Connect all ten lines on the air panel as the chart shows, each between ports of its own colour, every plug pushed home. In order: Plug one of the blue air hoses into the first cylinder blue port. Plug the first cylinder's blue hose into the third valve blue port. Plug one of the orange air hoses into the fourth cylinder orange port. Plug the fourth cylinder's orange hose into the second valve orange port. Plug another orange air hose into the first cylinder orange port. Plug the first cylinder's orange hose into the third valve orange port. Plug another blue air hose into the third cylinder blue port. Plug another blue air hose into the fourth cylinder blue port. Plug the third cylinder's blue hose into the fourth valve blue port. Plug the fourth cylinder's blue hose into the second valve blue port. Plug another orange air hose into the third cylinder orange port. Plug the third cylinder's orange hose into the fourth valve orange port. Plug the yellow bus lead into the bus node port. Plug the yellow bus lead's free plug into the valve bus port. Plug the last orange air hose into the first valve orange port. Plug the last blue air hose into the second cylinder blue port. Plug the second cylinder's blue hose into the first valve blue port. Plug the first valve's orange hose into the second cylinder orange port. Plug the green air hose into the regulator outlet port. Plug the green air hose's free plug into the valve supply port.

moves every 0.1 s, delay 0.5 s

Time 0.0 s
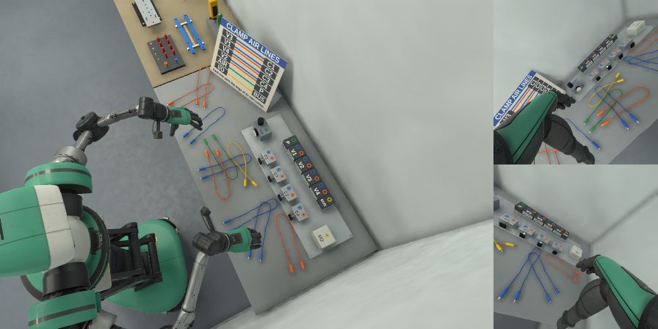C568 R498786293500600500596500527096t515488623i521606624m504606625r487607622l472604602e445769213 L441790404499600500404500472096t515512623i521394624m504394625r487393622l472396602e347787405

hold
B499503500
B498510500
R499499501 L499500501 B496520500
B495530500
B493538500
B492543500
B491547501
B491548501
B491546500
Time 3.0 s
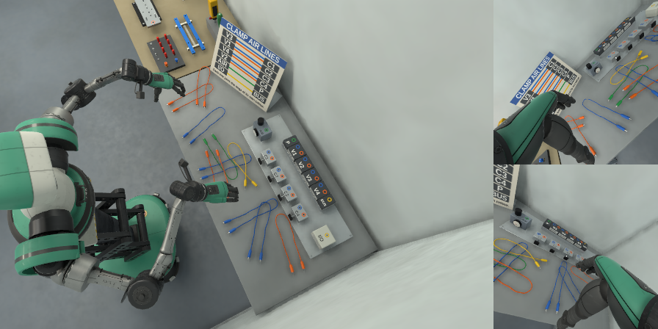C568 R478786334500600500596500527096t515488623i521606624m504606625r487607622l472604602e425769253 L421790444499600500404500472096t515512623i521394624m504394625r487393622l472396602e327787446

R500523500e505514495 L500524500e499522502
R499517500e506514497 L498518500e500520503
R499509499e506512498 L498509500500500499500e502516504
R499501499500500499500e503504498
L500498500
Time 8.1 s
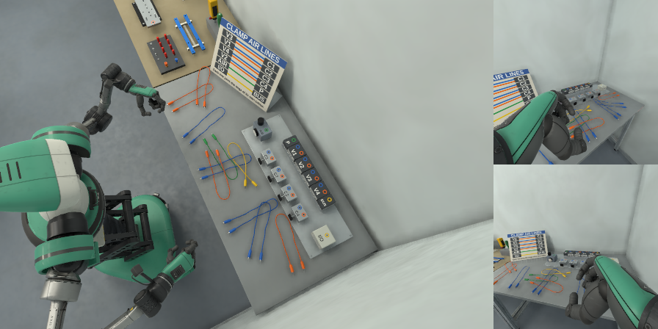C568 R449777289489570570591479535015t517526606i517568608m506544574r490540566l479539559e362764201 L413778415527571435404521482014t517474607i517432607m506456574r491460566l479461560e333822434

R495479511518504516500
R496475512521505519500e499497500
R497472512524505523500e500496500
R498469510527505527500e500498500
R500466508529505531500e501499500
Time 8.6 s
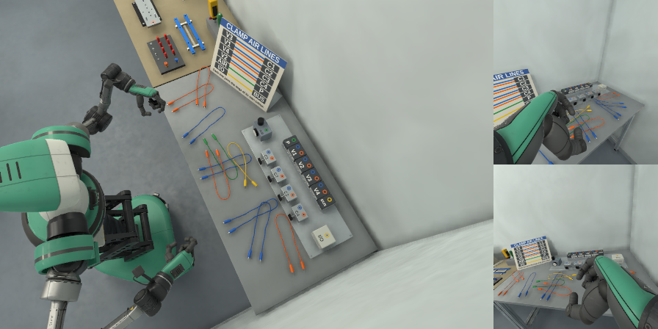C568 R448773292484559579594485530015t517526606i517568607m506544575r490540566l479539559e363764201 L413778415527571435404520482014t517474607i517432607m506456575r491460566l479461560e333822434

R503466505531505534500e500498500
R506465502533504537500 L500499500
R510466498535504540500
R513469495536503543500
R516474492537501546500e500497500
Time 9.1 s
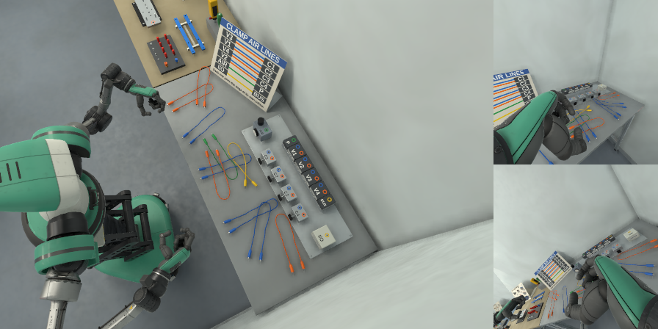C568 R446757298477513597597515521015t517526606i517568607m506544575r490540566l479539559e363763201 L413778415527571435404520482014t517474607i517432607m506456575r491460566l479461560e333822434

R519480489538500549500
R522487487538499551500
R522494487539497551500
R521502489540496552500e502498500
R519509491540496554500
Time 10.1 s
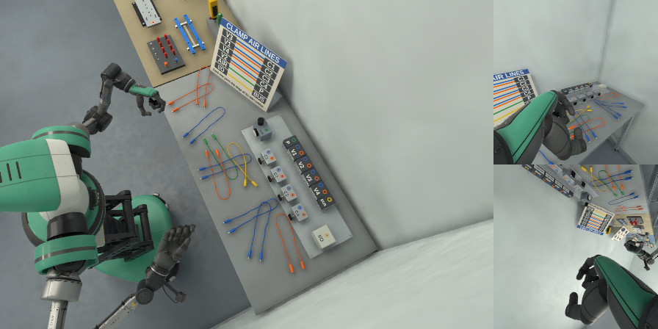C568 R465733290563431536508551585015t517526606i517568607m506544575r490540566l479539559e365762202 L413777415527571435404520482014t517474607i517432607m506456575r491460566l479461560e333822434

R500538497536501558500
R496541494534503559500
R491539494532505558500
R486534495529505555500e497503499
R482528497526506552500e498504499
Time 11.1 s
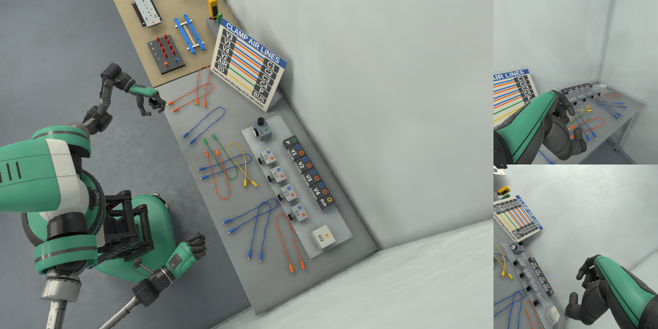C568 R466771286557574536543436564015t517526606i517568607m506544575r490540566l479539559e364760202 L413777415527571435404520482014t517474607i517432607m506456575r491460566l479461560e333822434

R487500501510502522500
R490500501507501517500
R493499501505501511500
R496499501503500506500
R499499500501500502500
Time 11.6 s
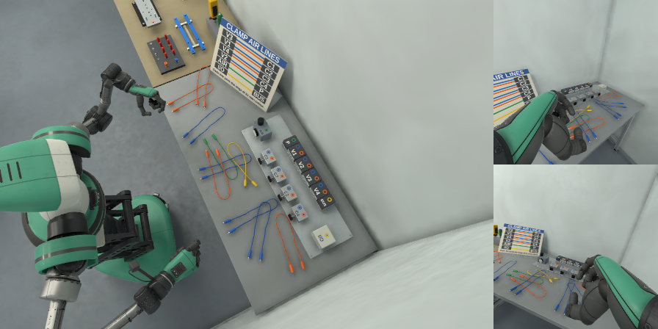C568 R454778288505578562584463540015t517526606i517568607m506544575r490540566l479539559e362760202 L413777415527571435404520482014t517474607i517432607m506456575r491460566l479461560e333822434

R500500500
hold
hold
L501505501500501500500
L503512503501503501500
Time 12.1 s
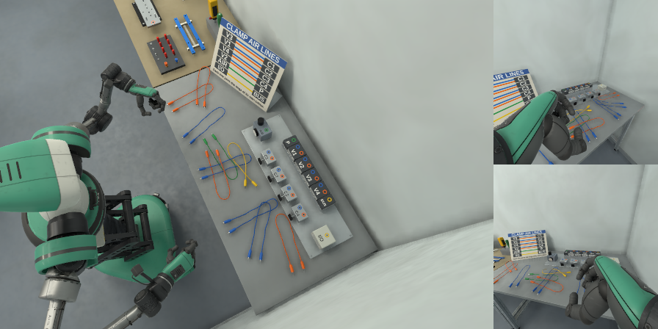C568 R449777289489570570591479535015t517526606i517568607m506544575r490540566l479539559e362760202 L413777415527571435404520482014t517474607i517432607m506456575r491460566l479461560e333822434

L506523507502507502500
L509534510503510503500
L512545513504512504500
L514553515506514505500
L514556515507515505500
L514557515507515505500
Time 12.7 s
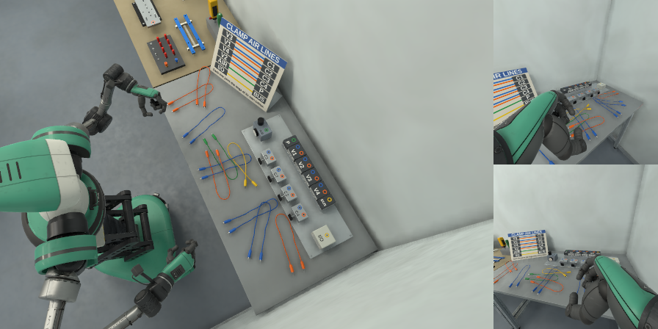C568 R449778289489570570591479535015t517526606i517568607m506544575r490540566l479539559e362760202 L414781415525572435403520485014t517474607i517432607m506456575r491460566l479461560e333822434

L514557515507515504500
L514557516508515503500
L514557515508515503500
L513554513508513503500
L510549510506511502500
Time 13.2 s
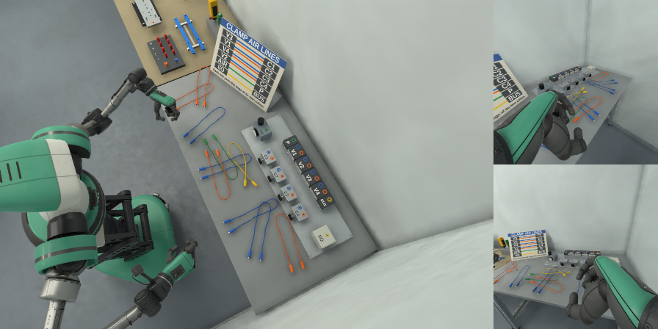C568 R449777289489570570591479535015t517526606i517568607m506544575r490540566l479539559e362760202 L419807423503578438401512511014t517474607i517432607m506456575r491460566l479461560e332824432

L507544508505508501500
L504535504503504500500
L502526501502501499500
L501516500
L500509501501500500500
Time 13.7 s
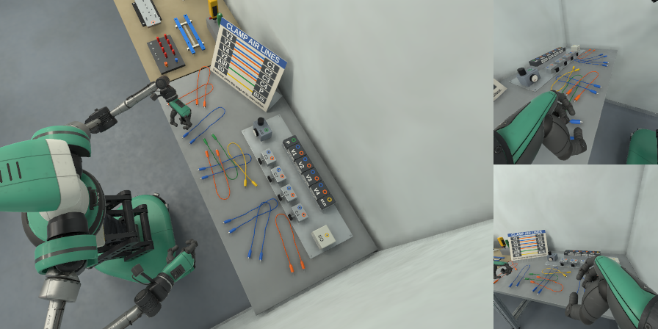C568 R449778289489570570591479535015t517526606i517568607m506544575r490540566l479539559e362760202 L425837431482585450407502537014t517474607i517432607m506456575r491460566l479461560e339822433

L500504500
L500501500
hold
hold
hold
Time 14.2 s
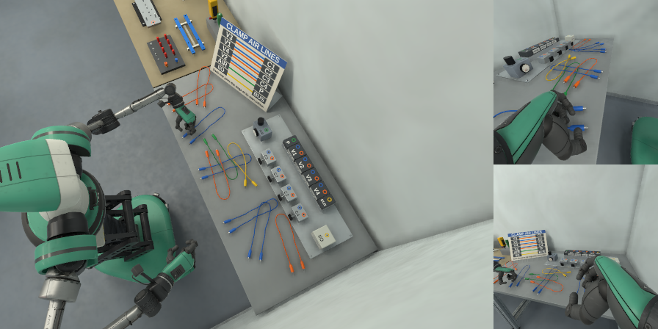C568 R449777289489570570591479535015t517526606i517568607m506544575r490540566l479539559e362760202 L427852432479586454410501543014t517474607i517432607m506456575r491460566l479461560e342823432

hold
L500501501500502500500
L499503502500504500500
L499505501
L500505500
L500506500
L500505500
L500505500
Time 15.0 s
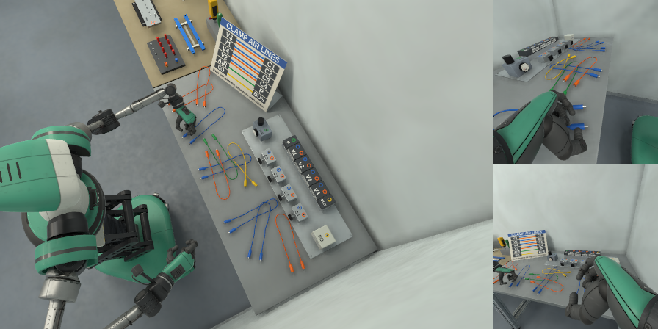C568 R449777289489570570591479535015t517526606i517568607m506544575r490540566l479539559e362760202 L427853433478586455410500544014t517474607i517432607m506456575r491460566l479461560e342823432

L500505500
L500505500
L500505500
L500505500
L500505500
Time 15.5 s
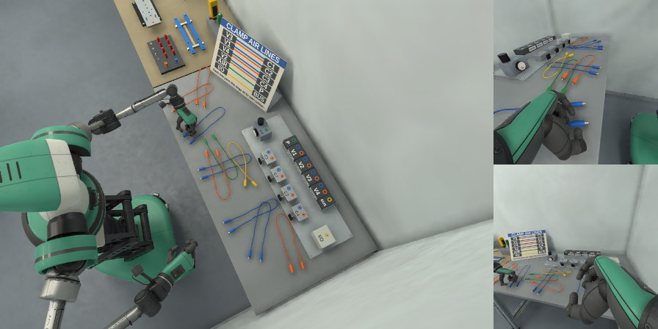C568 R449778289489570570591479535015t517526606i517568607m506544575r490540566l479539559e362760202 L426855433477586455411500546014t517474607i517432607m506456575r491460566l479461560e343823431

L500505500
L500505500
L500505500
L500499500r499499500
Lt499501500
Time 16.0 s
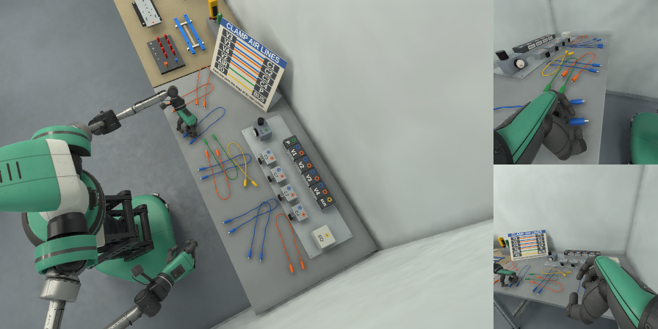C568 R449778289489570570591479535015t517526606i517568607m506544575r490540566l479539559e362760202 L427858433477586455411500546014t517474607i517432607m506456575r491460566l479461560e343823431

hold
hold
hold
hold
hold
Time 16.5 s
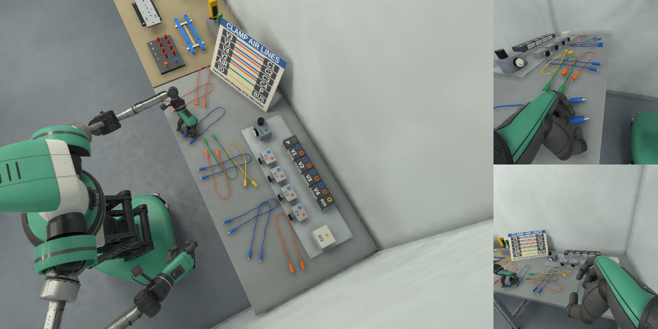C568 R449777289489570570591479535015t517526606i517568607m506544575r490540566l479539559e362760202 L427859433477587455411500546014t518474606i517432607m506456575r490460566l479461560e344824431

L500500500t500495500i500505500
hold
hold
Li500505500
Lt500499500
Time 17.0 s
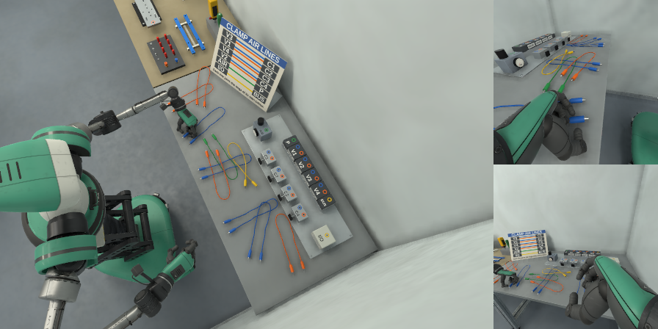C568 R449777289489570570591479535015t517526606i517568607m506544575r490540566l479539559e362760202 L427859433477586455411500546015t517475606i517432607m506456575r490460566l479461560e343824431

Lt500498500i500505500
Lt500497500i500505500
Lt500496500i500501500
Lt501493497i501507496m500500499r500500499l500500499
L500501500t502485492i503514491m500500497r500500497l500500497
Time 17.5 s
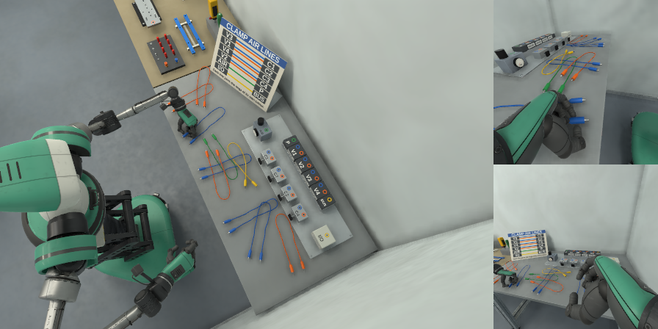C568 R449777289489570570591479535015t517526606i517568607m506544575r490540566l479539559e362760202 L427859433477586455411500546008t517470606i518438608m506456575r490460566l479461560e343824431

Lt503479487i505520486l501500497
Li504519488m500500497r500500497
L499501500t502479487m500500497r500500497l501499497
Lm500500497
Li504520487m500500497r500500497l500500498
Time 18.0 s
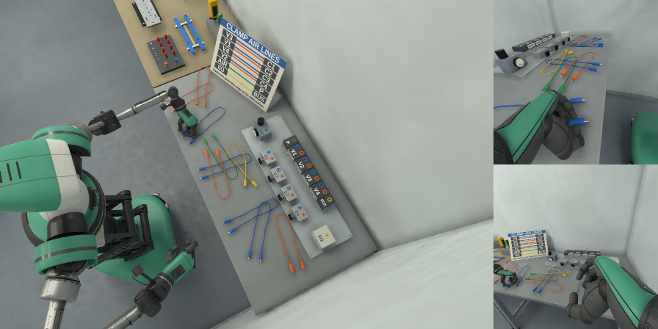C568 R449777289489570570591479535015t517526606i517568607m506544575r490540566l479539559e362760202 L427859433477586455411500546002t517467606i518442608m507456574r490460566l479461559e343824431

Lt502479486m500500497r500499497l500500498
hold
Lm500500497r500499497l500499498
hold
hold
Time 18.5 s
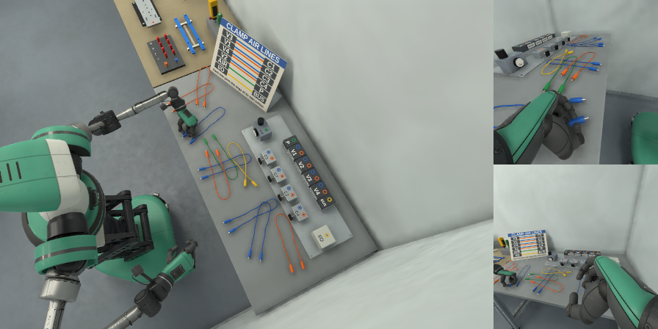C568 R449777289489570570591479535015t517526606i517568607m506544575r490540566l479539559e362760202 L427860433477587455411501546000t518465606i519443607m507456569r490460561l479460555e343824431

Lm500499498r500499499l500499499
L500499500
L500497500
L500493499501500500500
L501485497
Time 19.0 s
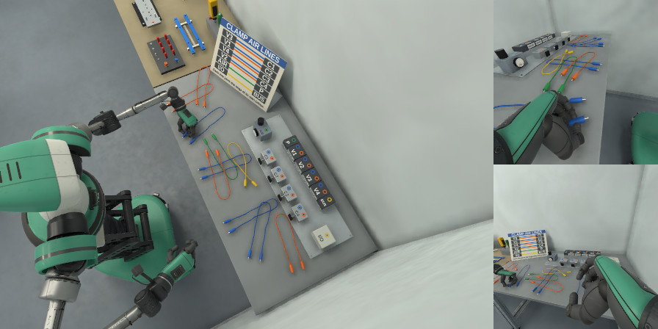C568 R449778289489570570591479535015t517526606i517568607m506544575r490540566l479539559e362760202 L427859433477587455411500546000t519465606i519443607m507456565r490459557l478459552e343824431

L503477493503501498500
L506468486506502496500
L510462478511503494500
L515457469514504492500
L516458466515505491500
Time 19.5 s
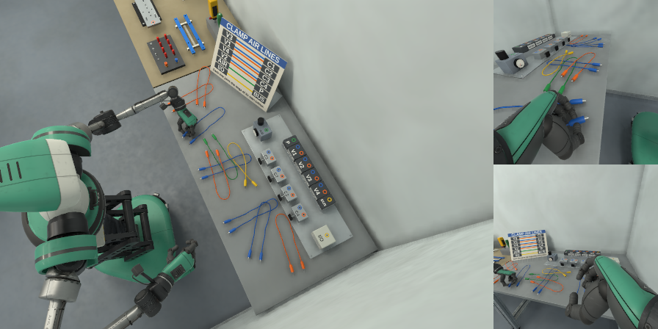C568 R449778289489570570591479535015t517526606i517568607m506544575r490540566l479539559e362760202 L427858433477587456411500546000t519465607i519444608m507455563r490458556l478458551e343823431

L515463467515504491500
L513472473512503492500
L509481481507502494500
L505490489504502497500
L502496496
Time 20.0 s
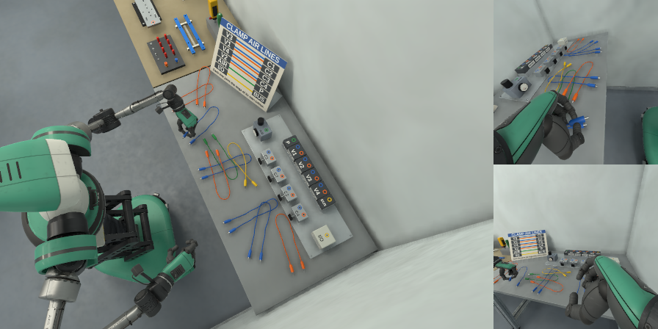C568 R449777289489570570591479535015t517526606i517568607m506544575r490540566l479539559e362760202 L432840423484595473414500550000t519465607i519444608m507455563r490458556l478458551e343822432

hold
hold
hold
hold
B502500501
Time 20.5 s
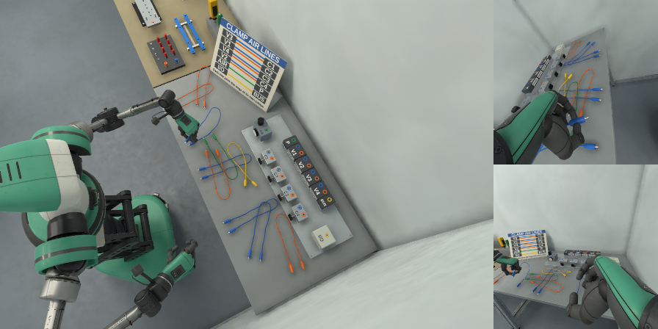C568 R449778289489570570591479535015t517526606i517568607m506544575r490540566l479539559e362760202 L438829413493599490416500555000t519465607i519444608m507455563r490458556l478458551e348820433

B507501502
B513501504
B518502506
B524502509
B529503510
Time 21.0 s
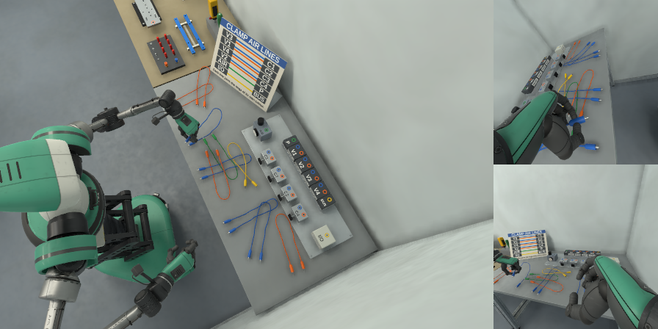C568 R449777289489570570591479535015t517526606i517568607m506544575r490540566l479539559e362760202 L438829413493599490416500555000t519465607i519444608m507455563r490458556l478458551e349820433

B533503512
B536504513
B540504514
B543504514
B544504515
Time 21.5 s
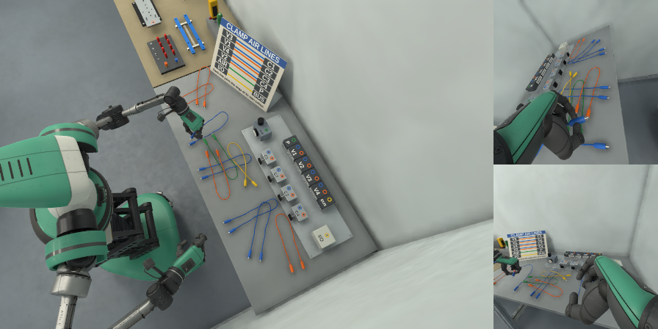C568 R458777295488570570591479537015t517526606i517568607m506544575r490540566l479539559e371760205 L444829419494599489415500553000t519465607i519444608m507455563r490458556l478458551e354820436

Li504521485r500499499 B544505516
B544505516
B543504515
B541504514
B539504514
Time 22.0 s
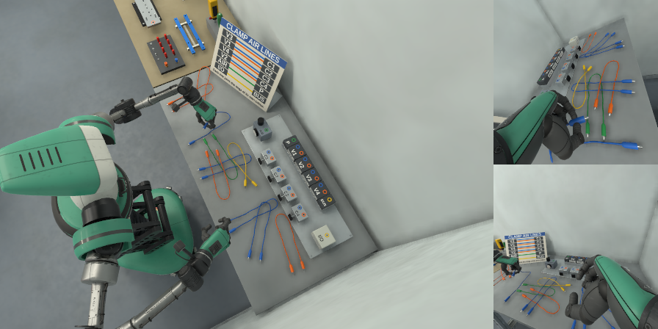C568 R478777309484570569589479541015t517526606i517568607m506544575r490540566l479539559e394760215 L458829432494599489413500549000t519465607i519444608m507455563r490458556l478458551e367820444

B536504513
B531503511
B526503509
B522502507
B516501506
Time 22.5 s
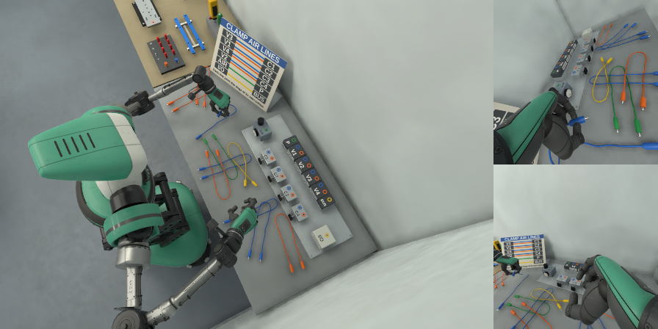C568 R500778325480570568586479546015t517526606i517568607m506544575r490540566l479539559e421760227 L473829447495599489410500544000t519465607i519444608m507455563r490457556l478458551e381820454

B510501504
hold
hold
hold
hold
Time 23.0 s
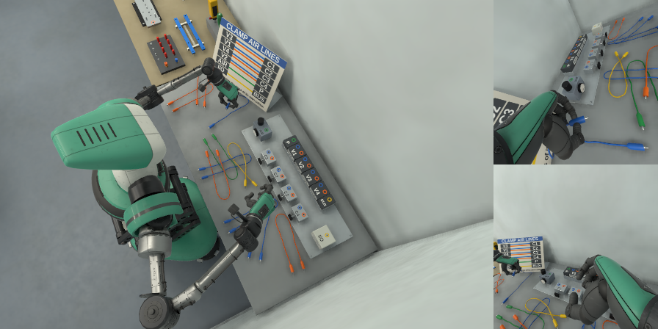C568 R513778337478570567585479549015t517526606i517568607m506544575r490540566l479539559e439760236 L482829458495599488409500541000t519465607i519444608m507455563r490457556l478458551e390820462

hold
hold
hold
hold
L503498495503501499500
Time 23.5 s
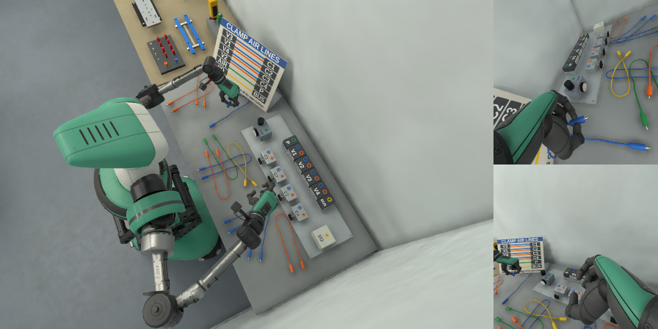C568 R514777338478570567584479550015t517526606i517568607m506544575r490540566l479539559e443760238 L483829459495599489408500540000t519465607i519444608m507455563r490457556l478458551e392820463

L508496488506502497500
L515489479511503494500
L521480471516504492500
L526471463521505489500
L529468458524506487500
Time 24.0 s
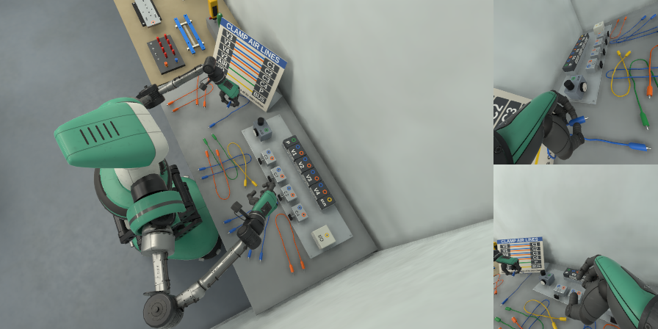C568 R514777338478570567584479550015t517526606i517568607m506544575r490540566l479539559e442760238 L483829459495599489408500540000t519465607i519444608m507455563r490457556l478458551e392820463

L531471454524507485500
L533478452524507485500
L536488450524507484500
L538496448524507483500
L537507449523507483500
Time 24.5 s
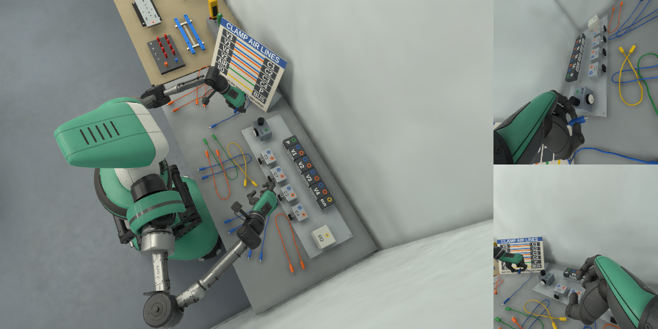C568 R514777338478570567584479550015t517526606i517568607m506544575r490540566l479539559e442760238 L494820446509598516412500547000t519465607i519444608m507455563r490457556l478458551e399818463

L536516452522507482500
L533527458521506482500
L528536466519506483500
L522540477515505487500
L518539488511504491500
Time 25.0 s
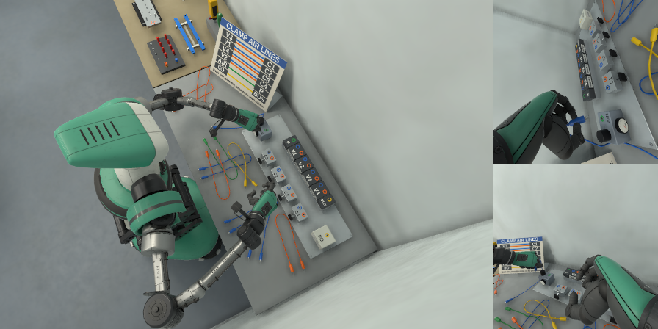C568 R514778338478570567584479550015t517526606i517568607m506544575r490540566l479539559e442760238 L514811422537576553418500557000t519465607i519444608m507455563r490457556l478458551e418815456

L513533498506503495500
L509526505
L506518507
L504511506500500499500
hold
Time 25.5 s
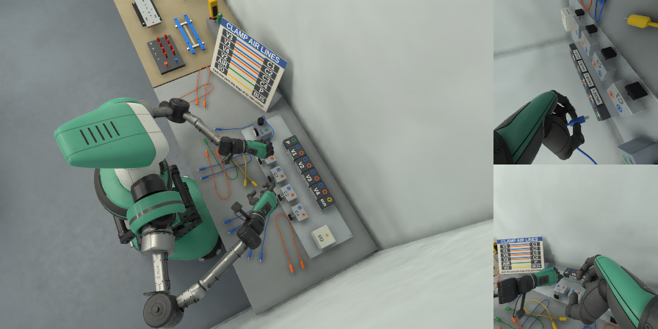C568 R514778338478570567584479550015t517526606i517568607m506544575r490540566l479539559e442760238 L530825405559542569424500565000t519465607i519444608m507455563r490457556l478458551e424820445

L500502501500500500500
hold
hold
L500500501
L499502502499500499500
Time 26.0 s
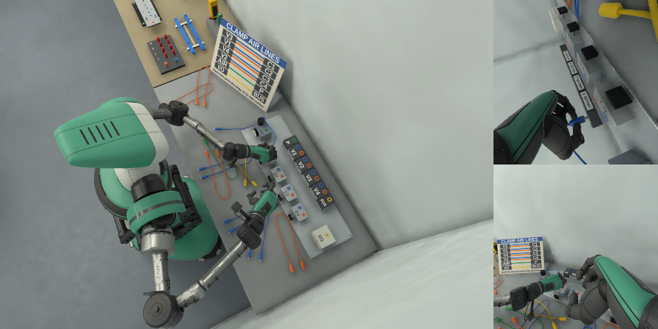C568 R514778338478570567584479550015t517526606i517568607m506544575r490540566l479539559e442760238 L534835406562537569425500566000t519465607i519444608m507455563r490457556l478458551e422823443

L498503503499500498500
L497504503499500498500
L497504503499500498500
L498504503499500497500
L498504503499500497500
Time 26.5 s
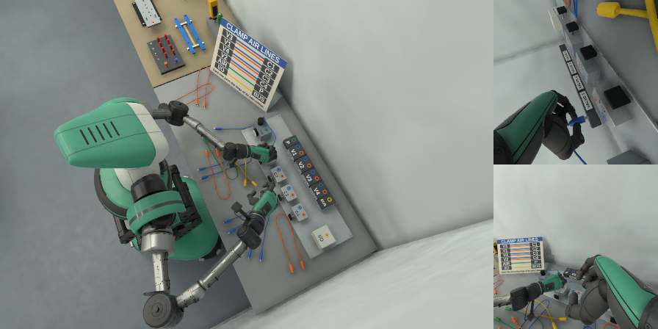C568 R514778338478570567584479550015t517526606i517568607m506544575r490540566l479539559e442760238 L534835407562537569425500566000t519465607i519444608m507455563r490457556l478458551e422823443

L498505503499500498500
L498504503499500498500
L499504502500500498500
L499504501
L499504500
